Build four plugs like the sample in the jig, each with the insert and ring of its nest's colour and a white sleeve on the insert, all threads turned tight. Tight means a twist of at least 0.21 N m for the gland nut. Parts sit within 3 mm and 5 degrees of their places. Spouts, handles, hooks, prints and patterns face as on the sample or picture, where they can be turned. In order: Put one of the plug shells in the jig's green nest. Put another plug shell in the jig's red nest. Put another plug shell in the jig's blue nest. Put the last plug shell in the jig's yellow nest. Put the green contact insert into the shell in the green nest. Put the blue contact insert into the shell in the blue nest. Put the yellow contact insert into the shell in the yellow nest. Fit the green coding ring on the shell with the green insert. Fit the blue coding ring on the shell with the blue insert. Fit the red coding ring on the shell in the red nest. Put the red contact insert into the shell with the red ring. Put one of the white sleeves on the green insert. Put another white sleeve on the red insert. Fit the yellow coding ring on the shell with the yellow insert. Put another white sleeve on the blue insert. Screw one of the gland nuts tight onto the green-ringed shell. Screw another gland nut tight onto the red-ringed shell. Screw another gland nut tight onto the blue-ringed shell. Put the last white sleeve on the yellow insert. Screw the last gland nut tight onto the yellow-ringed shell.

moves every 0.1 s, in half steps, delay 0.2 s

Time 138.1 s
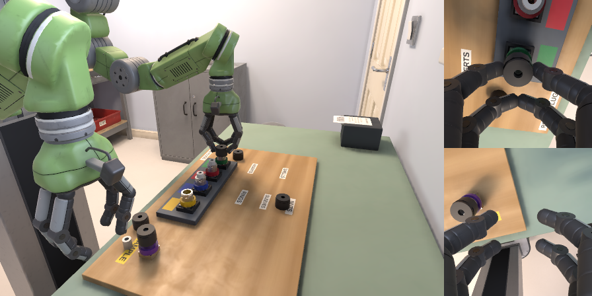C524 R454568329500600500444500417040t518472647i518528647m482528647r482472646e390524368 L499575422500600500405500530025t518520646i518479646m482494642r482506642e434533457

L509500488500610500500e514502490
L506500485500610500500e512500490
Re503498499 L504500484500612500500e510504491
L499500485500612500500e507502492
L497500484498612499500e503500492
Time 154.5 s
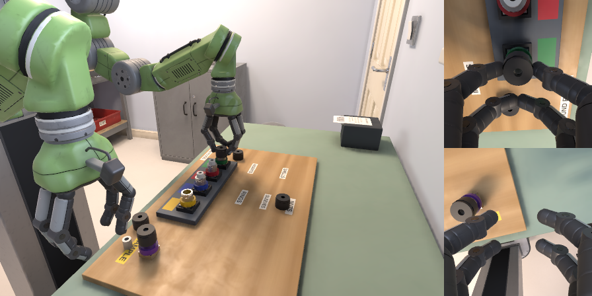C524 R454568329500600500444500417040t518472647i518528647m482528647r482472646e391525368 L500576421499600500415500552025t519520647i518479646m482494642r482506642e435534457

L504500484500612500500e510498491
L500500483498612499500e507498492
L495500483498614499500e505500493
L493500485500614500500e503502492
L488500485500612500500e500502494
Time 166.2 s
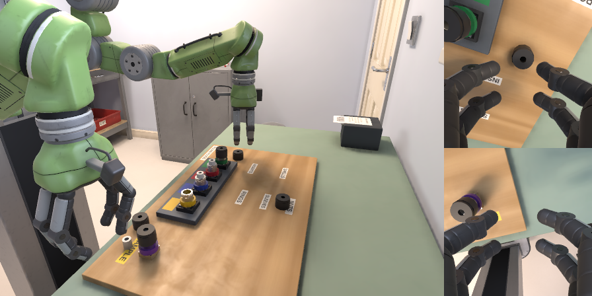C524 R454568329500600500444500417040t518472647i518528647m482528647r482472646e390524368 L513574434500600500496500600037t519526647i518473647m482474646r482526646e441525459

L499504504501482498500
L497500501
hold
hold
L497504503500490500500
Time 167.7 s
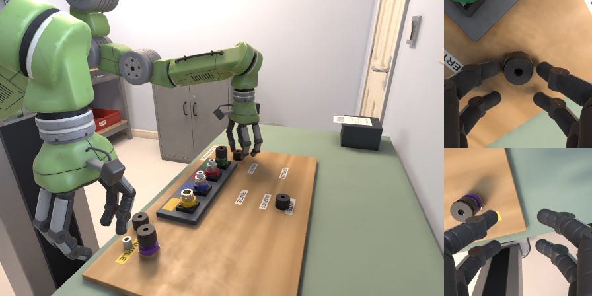C524 R454568329500600500444500417040t518472647i518528647m482528647r482472646e390524368 L514586438500600501454499589037t519526647i518473647m482474646r482526646e440528461

hold
Lt500495500i500506500m500505500r500495500
Lt500489500i500512500m500510500r500490500
Lt500488500i500512500m500511500r500489500
Lt500498500i500501499m500511500r500490500
Lt500495497i500511496m500505498r500495498
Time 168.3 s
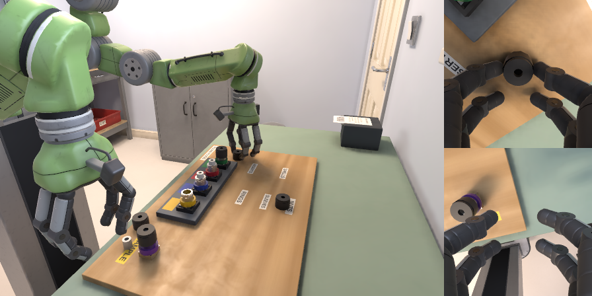C524 R454568329500600500444500417040t518472647i518528647m482528647r482472646e390524368 L514587438500600501454499589027t519521647i518478648m482479646r482520646e440528461

Lt500489494i500520491m500510494r500490494
Lt500483493i500526489m500515491r500485491
Lm500512494
L497494501t500482494i500525490m500509497r500491497
L497488501m500507498
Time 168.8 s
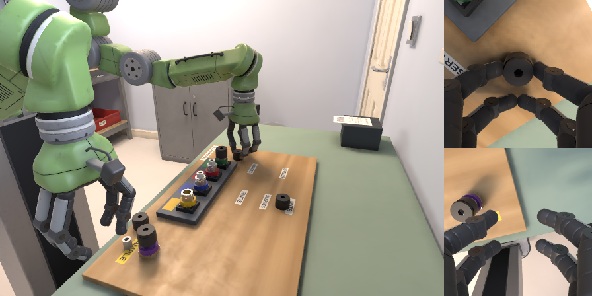C524 R454568329500600500444500417040t518472647i518528647m482528647r482472646e390524368 L514587438500600501454499589025t519520646i518479646m482494641r482506641e440528461

L497478501498492499500
L496468500500478500500
L490456498500460500500
L484444492500442500500e494484498
L477440481500428500500e493494495
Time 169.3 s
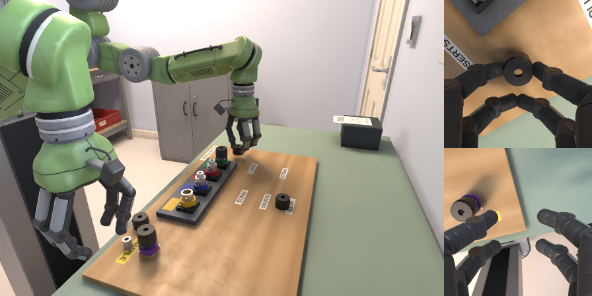C524 R454568329500600500444500417040t518472647i518528647m482528647r482472646e390524368 L513581438500600500445500583025t519520647i518479646m482494642r482505642e440526461

L468446471499418502500e492496493
L463456461499410502500e489496490
L458466453500408500500e488496487
L455478447502410501500e486500486
L455484443499410502500e488502485
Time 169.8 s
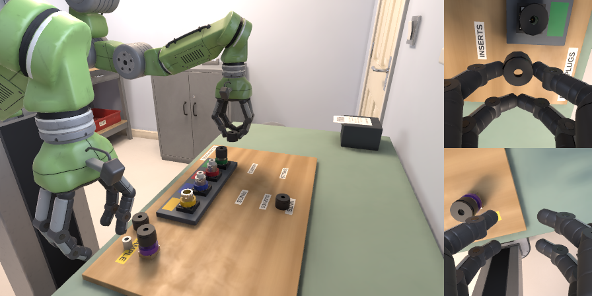C524 R454568329500600500444500417040t518472647i518528647m482528647r482472646e390525368 L506568430500600500403500525025t519520647i518479646m482494642r482505642e437524460

L454492438499410502500e489504483
L453496436500408500500e490502481
L458500440500412500500e489496483
L464502446498422499500e493496485
L472504455498438499500e497500486
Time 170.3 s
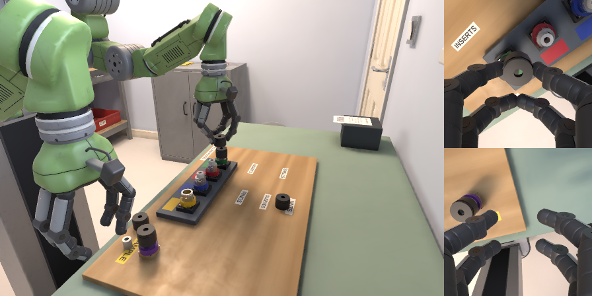C524 R454568329500600500444500417040t518472647i518528647m482528647r482472646e391525368 L494565414500600501416501446025t519520647i518479646m482494642r482505642e433524455

L478504466497454501500e498500489
L488502481499472502500e500496494
L494500493500488500500e501498496
hold
hold
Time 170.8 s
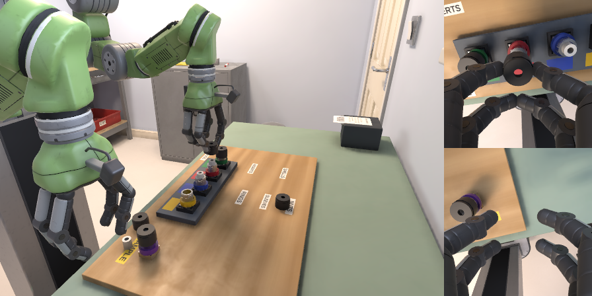C524 R454568329500600500444500417040t518472647i518528647m482528647r482472646e391525368 L489566404500600500448500415025t519520647i518479646m482494642r482505642e431523452

hold
hold
hold
L499500504
hold
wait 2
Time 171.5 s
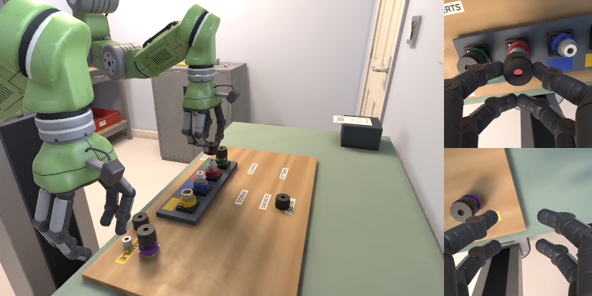C524 R454568329500600500444500417040t518472647i518528647m482528647r482472646e391525368 L488566405500600500448500415025t519520647i518479646m482494642r482505642e431523452

L497516501
L498532499
L498532499
L499522502
L497514501
L497510501
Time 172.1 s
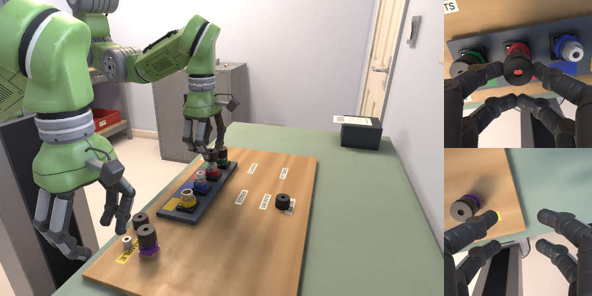C524 R454568329500600500444500417040t518472647i518528647m482528647r482472646e391525368 L488571404500600500448500415025t519520647i518479646m482494642r482505642e431526453

L497510501
L499508502498504499500
L502504505498524499500
L503502510500550500500
Re501498498 L507502511500580500500e510520497
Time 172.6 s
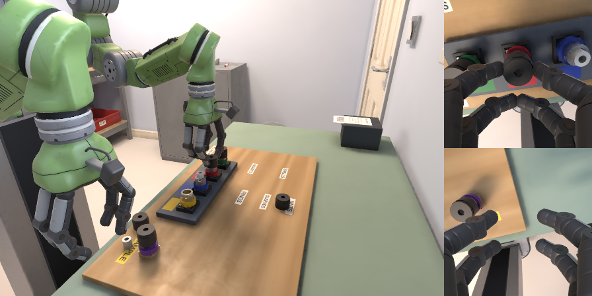C524 R454568329500600500444500417040t518472647i518528647m482528647r482472646e391525368 L488575404500600500447500415025t519520647i518479646m482494642r482505642e430528453

Re500496500 L511500510500600500500e512524496
L514500509500610500500e515520493
Re503502499 L515502506500612500500t499482492i500525491e515512493
L516500502500612500500e516506491
Re503500499 L515500499501612498500e516502491
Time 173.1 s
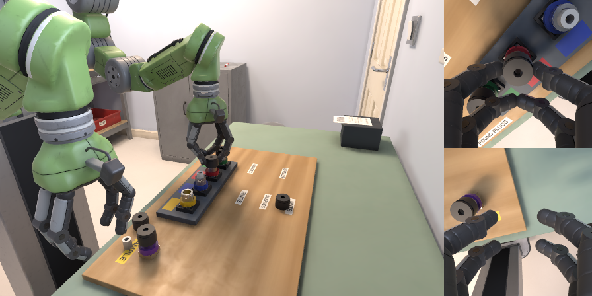C524 R454568329500600500444500417040t518472647i518528647m482528647r482472646e391524368 L491575406500600499403500474025t519520647i518479646m482494642r482505642e432533453

Re503498499 L514500497501610498500e515504488
L514500492500610500500e515500488
L512500490500612500500e514498490
Re500500500 L509500488501612498500e513502488
L506500485501612498500e511500487
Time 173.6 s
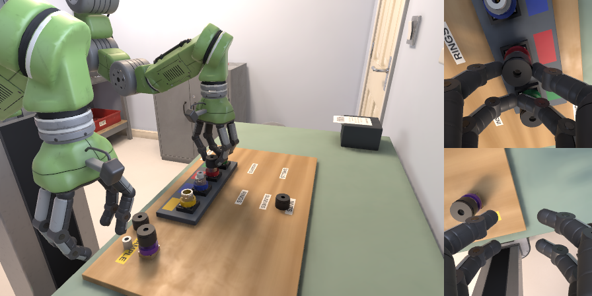C524 R454568329500600500444500417040t518472647i518528647m482528647r482472646e391524368 L495575405500600500428500569025t518519646i518478647m482494642r482505642e436533450

L502500484500612500500
L497502484500612500500
L495500485498612499500e503506491
L490500486498610499500e498500493
L488500487500612500500e496498494
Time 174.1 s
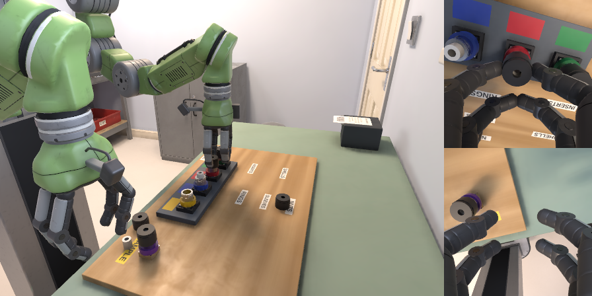C524 R454568329500600500444500417040t518472647i518528647m482528647r482472646e390524368 L497575401500600500523500597025t518519646i518478647m482494642r482505642e439534447

L484500490500612500500e495500496
L484500492500612500500e492504497
L482500496498612499500e491506501
L481500499498612499500t501484494i499526490e488504504
L482500504500612500500e487502506
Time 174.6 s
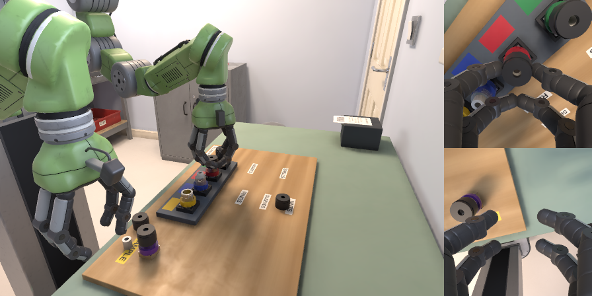C524 R454568329500600500444500417040t518472647i518528647m482528647r482472646e390524368 L494575398500600501595500530025t518519646i518478647m482494642r482505642e438534446

L482502508500612500500
L483500511498610499500
L484500513498610499500
L488502515500612500500
L492502516500608500500
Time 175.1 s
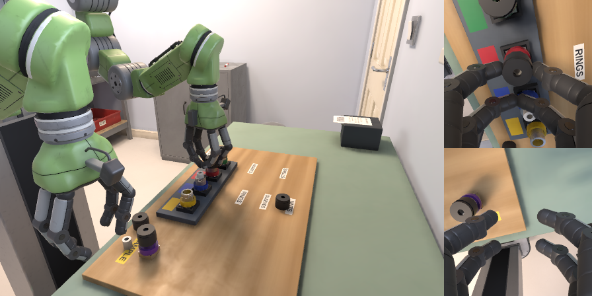C524 R454568329500600500444500417040t518472647i518528647m482528647r482472646e390524368 L489575399500600500575500433025t519519646i518478647m482494642r482505642e435536448

L494500515500592500500
L498500512500568500500
L499500508500538500500
L499500504
Le499478504
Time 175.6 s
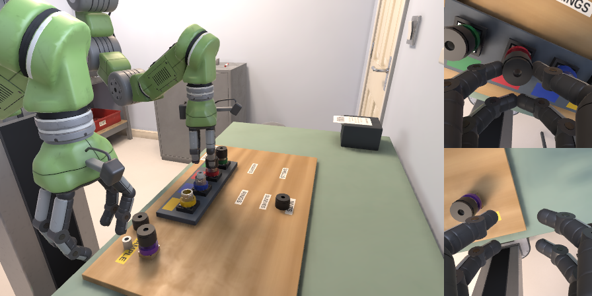C524 R454568329500600500444500417040t518472647i518528647m482528647r482472646e390524368 L488575402500600500496500400025t519519646i518478647m482494642r482505642e433541450

Le499476504
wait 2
L499500502500498500500t499487495i500520493m500506497r500495497
L499500502500496500500t500496498i500507498m500502499r500498499
L498500499500488500500t500501500i500499500m500499500r500501500
L498500499499478502500r500501500
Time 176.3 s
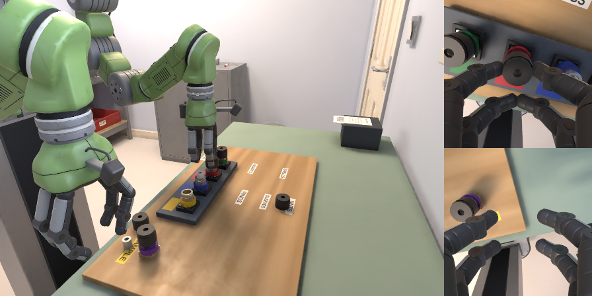C524 R454568329500600500444500417040t518472647i518528647m482528647r482472646e390524368 L488575402501600500491500400025t519520646i518478647m482494642r482505642e433541450

L500498496499460502500t500501500i500498500m500498500r500502500
L500498494500440500500t500502500i500498500m500498500r500502500
L502498490500416500500t500506500i500495500m500491502r500508502
L505498487500398500500t500507500m500487503r500514503
L509498486501392498500t500505500i500498499m500486503r500515503
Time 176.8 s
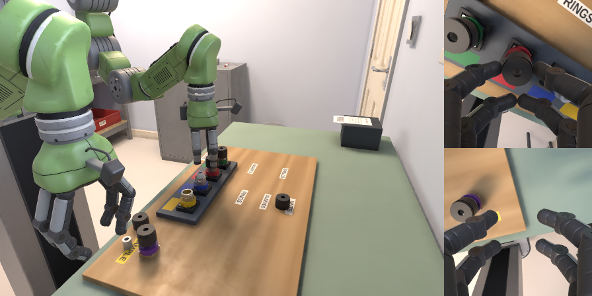C524 R454568329500600500444500417040t518472647i518528647m482528647r482472646e390524368 L488575401500600500521500402031t519522646i518476647m482491642r482508642e434539449

L512498490501390498500t499500500m500489503r500512503
L513498494500388500500i500501500
L514498497498388499500i500501500r500504501
L515498499498390499500t500499500m500498500
L516498504500390500500
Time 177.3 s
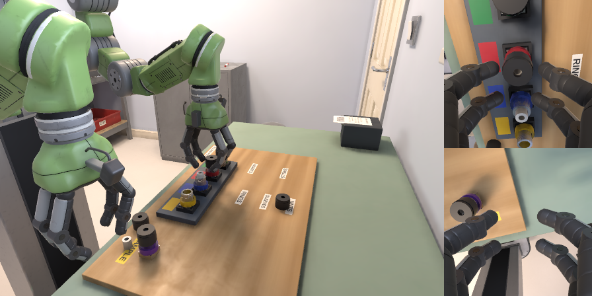C524 R454568329500600500444500417040t518472647i518528647m482528647r482472646e390524368 L491575398500600501594500465039t518527647i518473646m482476646r482524646e435533447

L514498507500390500500m500499500
L514498509501388498500
L510498512501388498500
L507498515500390500500
L506488519500390500500
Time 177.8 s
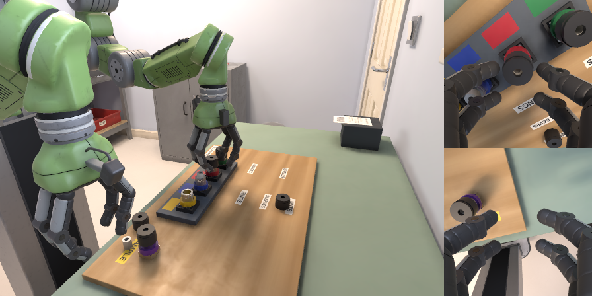C524 R454568329500600500444500417040t518472647i518528647m482528647r482472646e390524368 L495575399500600500578500562037t518527647i518473647m482474646r482526646e437527447

L504478518500388500500
L499480519500388500500e497484509
L494490517500388500500e495500509
L492496516500390500500e493510508
Re503500499 L490498516500390500500e492512510
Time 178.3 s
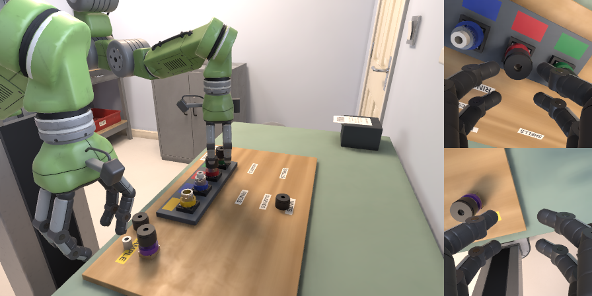C524 R454568329500600500444500417040t518472647i518528647m482528647r482472646e390524368 L497572403500600500487500599037t518526647i518473647m482474646r482526646e436521450

L486498514500388500500e490510509
Re501498498 L485498512500388500500e488512509
L483500506500388500500e489508507
L482500504500388500500e490508505
L480500501500388500500e490506503
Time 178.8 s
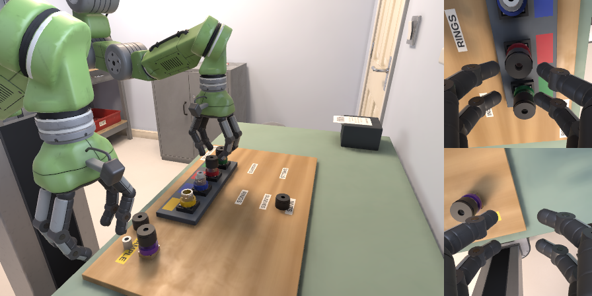C524 R454568329500600500444500417040t518472647i518528647m482528647r482472646e390524368 L494572406500600500408500539037t518526647i518473647m482474646r482526646e434523452

L482500498500388500500e493504502
Re501498498 L483506494500388500500e494508500
L486514491500392500500e494504498
L490516492500414500500e496500499
L491512495500440500500e498500499
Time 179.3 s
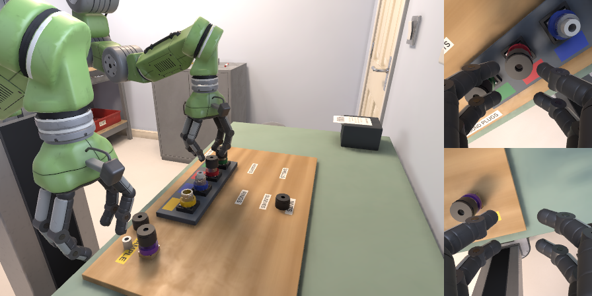C524 R454568329500600500444500417040t518472647i518528647m482528647r482472646e390524368 L490572406500600500420500441037t518526647i518473647m482474646r482526646e431525453

L494508498500470500500e498502499
hold
hold
hold
Lt500495500i500506500m500505500r500495500
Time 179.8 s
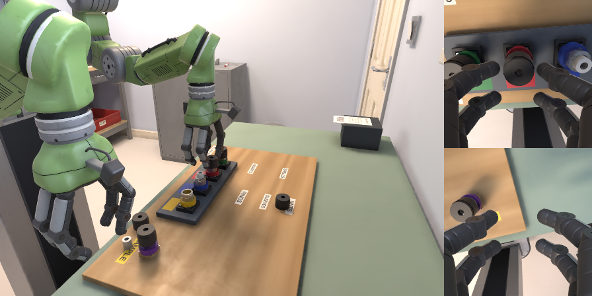C524 R454568329500600500444500417040t518472647i518528647m482528647r482472646e390524368 L488575404500600500455500411037t518526647i518473647m482474646r482526646e430525453

Lt500489500i500511500m500511500r500489500
Lt500488500i500512500m500512500r500489500
Lt500497500i500505500m500505500r500495500
Lt500495497i500510496m500505497r500495497
L499500502500498500500t500489494i500519491m500511494r500489494
Lt500484493i500524489m500517492r500483492
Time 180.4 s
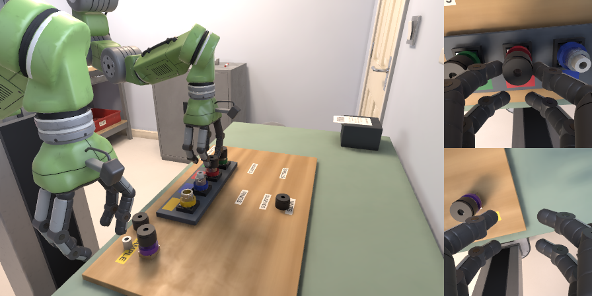C524 R454568329500600500444500417040t518472647i518528647m482528647r482472646e390524368 L488575404500600500455500411027t518521648i518478648m482484646r482516646e430525453

Li500522490m500513494r500487494
L499498504500514500500t500481494i500523491m500509497r500491497
L502500507500538500500t500482493
L505500508500568500500
L509500512500594500500
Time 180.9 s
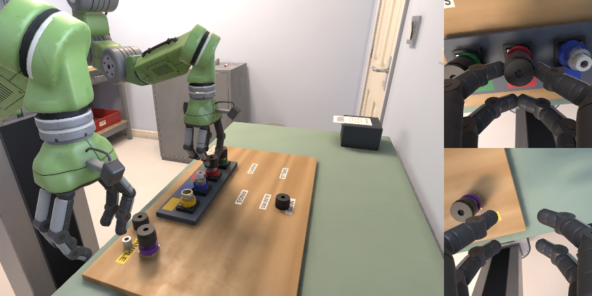C524 R454568329500600500444500417040t518472647i518528647m482528647r482472646e390524368 L488575404500600500449500414025t518521647i518480646m482494641r482506641e430525453

L513500511498608499500
Re501498498 L514498507500612500500e515524495
L516498504500614500500
L516500502500614500500
L516500497500612500500
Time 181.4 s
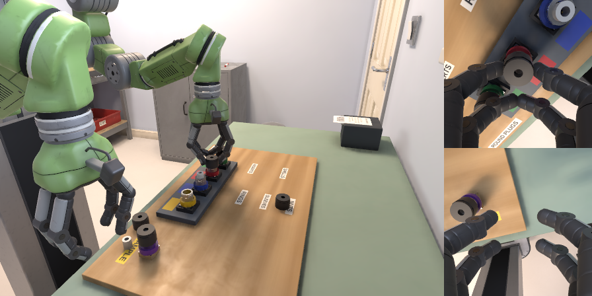C524 R454568329500600500444500417040t518472647i518528647m482528647r482472646e390524368 L492575407500600500401500487025t518520646i518479646m482494642r482506642e432530453

L513498494500612500500
L512498491500612500500
L510500489500614500500
L507500486500614500500
L504498484498612499500e509502486
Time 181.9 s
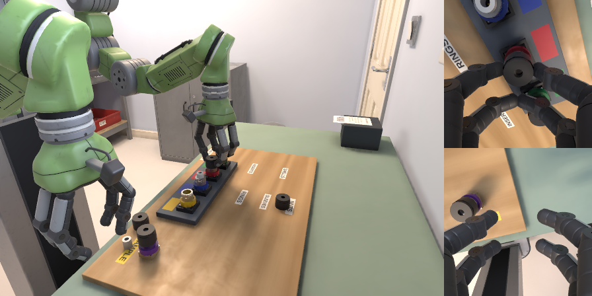C524 R454568329500600500444500417040t518472647i518528647m482528647r482472646e390523368 L496576405500600500439500579025t518520646i518479646m482494642r482506642e436533450

L499498485498612499500e506498489
L495500485500614500500e503498491
L492500486500614500500e501502492
L490498488500614500500e498500493
L487498489500612500500e495500496
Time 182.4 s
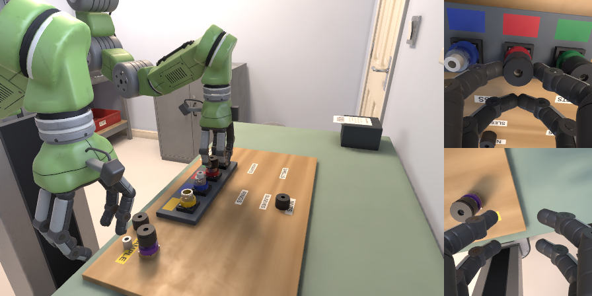C524 R454568329500600500444500417040t518472647i518528647m482528647r482472646e390524368 L496576400500600500539500592025t518520646i518479646m482494642r482506642e439534447

L484498492498612499500e494500498
L482498496498614499500e491502501
L481500499500614500500e491504501
L482500502500614500500e490502503
L481498506500612500500e488498509
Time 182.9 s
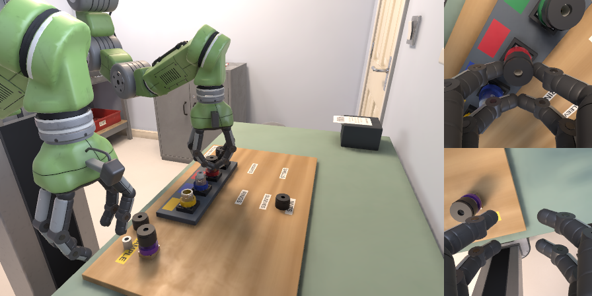C524 R454568329500600500444500417040t518472647i518528647m482528647r482472646e390523368 L493576398500600500599500512025t518520646i518479646m482494642r482506642e437535446

Re503506497 L484498509500612500500e488500509
L485500512500614500500e490502509
L488500515500614500500e490504509
L489498517500612500500e492508510
L494498517500602500500
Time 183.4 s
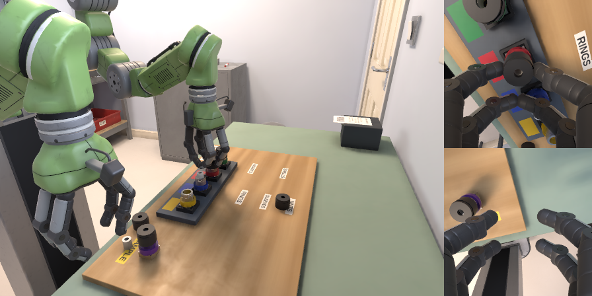C524 R454568329500600500444500417040t518472647i518528647m482528647r482472646e390524368 L489576399500600500560500420025t518520646i518479646m482494642r482506642e434535448

L497500514500582500500
L498500510500554500500
L498500506500524500500
hold
hold
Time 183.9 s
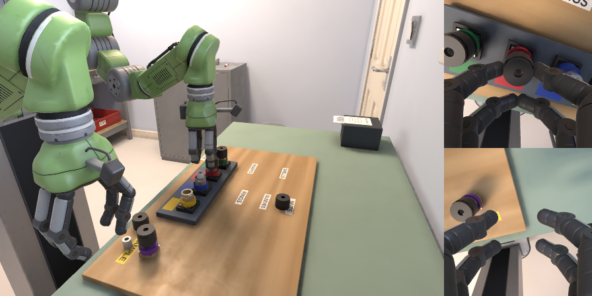C524 R454568329500600500444500417040t518472647i518528647m482528647r482472646e390524368 L488576403500600500491500400025t518520646i518479646m482494642r482506642e432538450

L499498502500498500500t500487495i500519493m500506497r500494497
L498498499500494500500t500496499i500507498m500502499r500498499
L498498499500488500500t500501500i500499500m500499500r500501500
L499498497500478500500t500501500i500499500m500499500r500501500
L500498496500460500500t500501500i500498500m500498500r500502500
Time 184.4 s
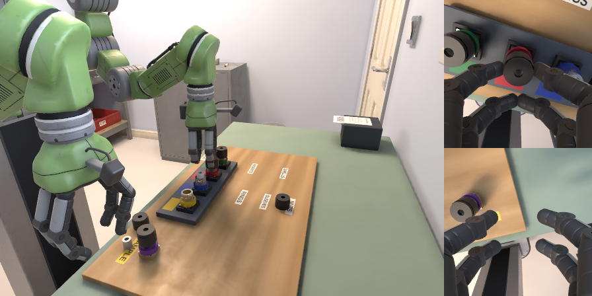C524 R454568329500600500444500417040t518472647i518528647m482528647r482472646e390524368 L488576402500600500494500400026t518521647i518479647m482494642r482506642e433538450

L501498492500440500500t500502500i500498500m500498500r500502500
L502498490500416500500t500506499i500495499m500492501r500508501
L505498487498398499500t500506500i500495500m500486503r500514503
L509498488498390499500t500503500i500497500m500486504r500514504
L512498491500390500500t500499500i500500501m500489503r500511503
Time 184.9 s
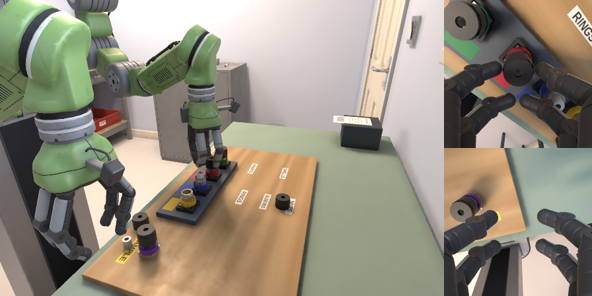C524 R454568329500600500444500417040t518472647i518528647m482528647r482472646e390524368 L488576400500600500547500412035t518526646i518475646m482489643r482512643e433535449

L513498494500390500500t500498500i500501500m500493502r500507502
L515498495501390498500
L515498499500388500500
L514498503500388500500
L514498507500388500500m500499500r500501500e509486499
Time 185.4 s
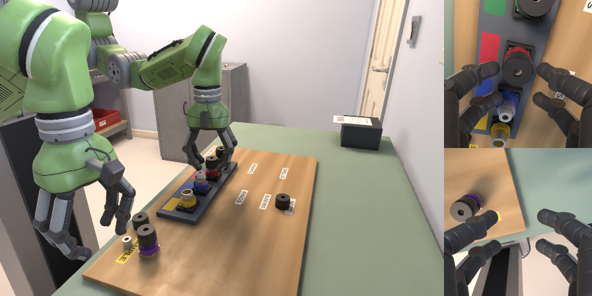C524 R454568329500600500444500417040t518472647i518528647m482528647r482472646e390524368 L492576398500600500600500494037t518526646i518473647m482475647r482525646e435529448

L514498509501390498500
L512498513501390498500
L509498516500388500500
L505488517498388499500
L502478518500390500500e499486508
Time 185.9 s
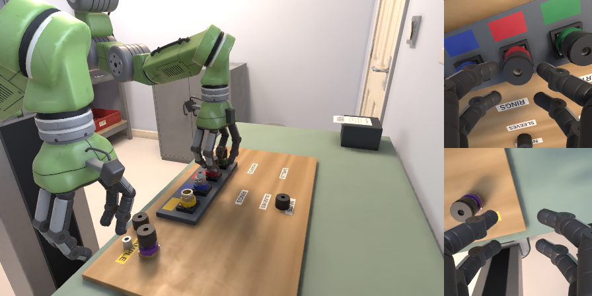C524 R454568329500600500444500417040t518472647i518528647m482528647r482472646e390524368 L496575400500600501556499583037t518526646i518474647m482474647r482526647e437524448

L499478519500390500500e500498506
L496486518500388500500e497506508
L492494516500388500500e493508508
L490496516500388500500
L486498514500388500500
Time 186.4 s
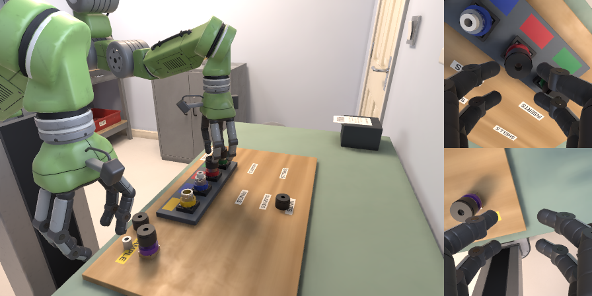C524 R454568329500600500444500417040t518472647i518528647m482528647r482472646e390525368 L496572404500600500457500590037t518526646i518474647m482474647r482526647e436521450

L483500511500388500500
L482500508500390500500
L482498504500388500500
L483498500500388500500
L482500496500388500500
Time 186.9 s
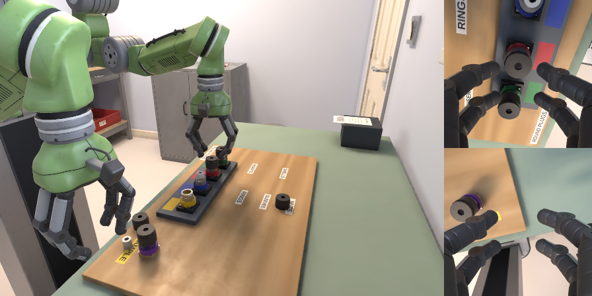C524 R454568329500600500444500417040t518472647i518528647m482528647r482472646e391525368 L493571407500600500400500509037t518526646i518474647m482474647r482526647e432519453

L483508494500390500500
L484514492500394500500
L488518493500414500500
L494516493500438500500
L497508497500468500500
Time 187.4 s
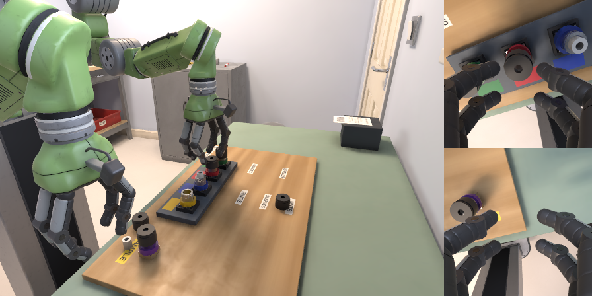C524 R454568329500600500444500417040t518472647i518528647m482528647r482472646e391525368 L489574405500600500438500421037t518526646i518474647m482474647r482526647e430520454

hold
hold
hold
Lt500495500i500506500m500506500r500495500
Lt500489500i500511500m500511500r500489500
Lt500488500i500512500m500512500r500488500
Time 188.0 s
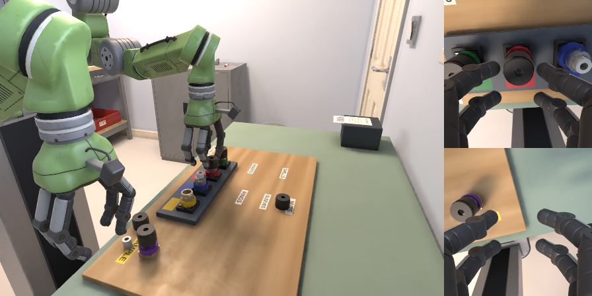C524 R454568329500600500444500417040t518472647i518528647m482528647r482472646e391525368 L488575404500600500456500410037t518526646i518474647m482474647r482526647e429520454

Lt500497500i500505500m500505500r500495500
Lt500495497i500510496m500506497r500495497
Lt500489495i500519492m500512494r500489494
Lt500484493i500524489m500517491r500483491
Li500522490
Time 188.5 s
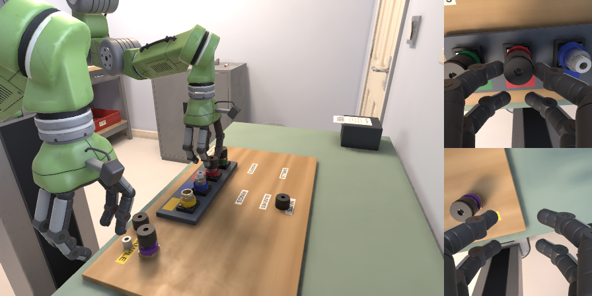C524 R454568329500600500444500417040t518472647i518528647m482528647r482472646e391525368 L488575404500600500456500410027t518522647i518479647m482486645r482515645e429520454

Re500498500 L499500504500514500500t500481493i500525490m500510496r500490496e503518499
Re500496500 L502500507498538499500e504536500
L505500508498566499500e507536498
Re503502499 L509502512500592500500e510530497
L511500510500608500500e512518496
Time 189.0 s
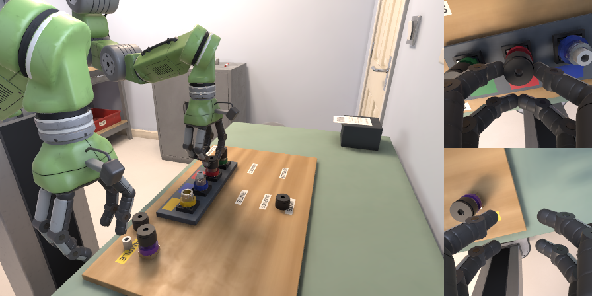C524 R454568329500600500444500417040t518472647i518528647m482528647r482472646e390524368 L489575405500600500439500421025t518521646i518480647m482495642r482506641e430524454

Re501498498 L514500507500612500500e513514494
L516500504500612500500e516514491
Re503500499 L516500502500614500500e519518490
L516500497500614500500
L513500494500612500500
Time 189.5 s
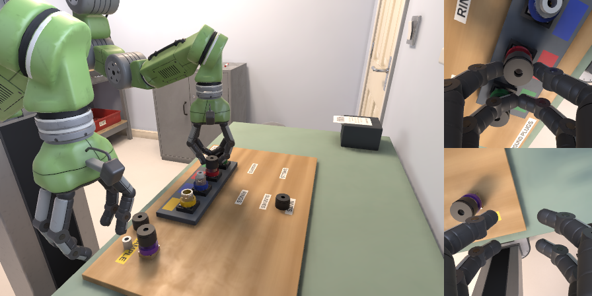C524 R454568329500600500444500417040t518472647i518528647m482528647r482472646e391525368 L493576407500600500400500508025t518520646i518479647m482495642r482506642e432529453

L512500491500612500500
L510500489500614500500
L507500486501614498500
L504500484501614498500
L499500485500612500500e506504489
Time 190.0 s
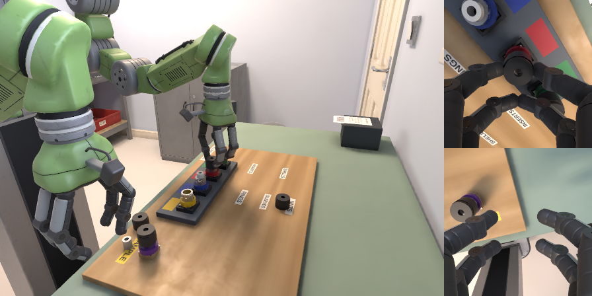C524 R454568329500600500444500417040t518472647i518528647m482528647r482472646e391525368 L496576404499600500457500590025t518520647i518479647m482495642r482506642e437533449

L495500485500612500500e503498492
L492500486500612500500e500498494
L490500488500612500500e500502496
L487500489500614500500e497502497
L484500492500614500500e494502500
